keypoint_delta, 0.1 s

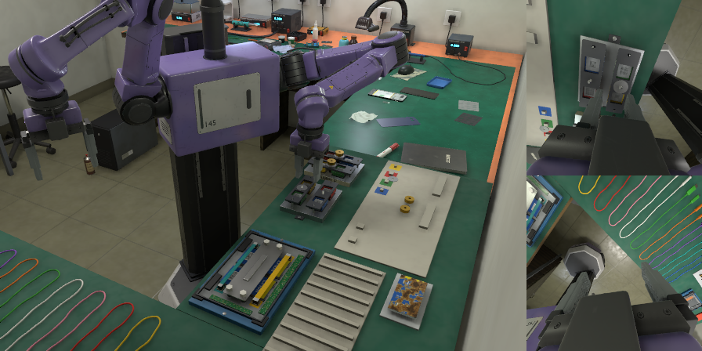R -395 473 803, 0 100 0, -88 0 -47, 94. L 117 682 1097, 0 100 0, -89 0 45, 41. Base. Camera 1563, 0 53 85, 100 1 0

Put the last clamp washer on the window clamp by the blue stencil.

R501500501500499499500499499 L563489522500500498502500504 B500500500
